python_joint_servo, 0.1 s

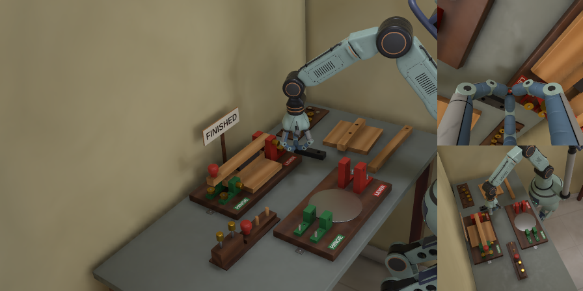R joints -3 19 96 -1 54 15, 485 27 107, 0 0 -100, 98 -19 1, 10, tips 0 -13 133, 11 6 133, -11 6 133. Torso joints 181. Base. Camera 45 1612 1150, 36 -77 -52, -92 -37 -9
arm.servo_j([-0.057, 0.337, 1.675, -0.018, 0.936, 0.263])
arm.gripper.move(0.010)
arm.move_thumb(0.000, -0.013, 0.133)
arm.move_index(0.011, 0.006, 0.133)
arm.move_middle(-0.011, 0.006, 0.133)
torso.move(0.181)
base.move(0.000, 0.000, 0.000)

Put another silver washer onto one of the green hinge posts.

arm.servo_j([-0.177, 0.320, 1.709, -0.039, 0.929, 0.349])
arm.gripper.move(0.000)
arm.move_thumb(0.000, -0.010, 0.130)
arm.move_index(0.006, 0.003, 0.130)
arm.move_middle(-0.006, 0.004, 0.130)
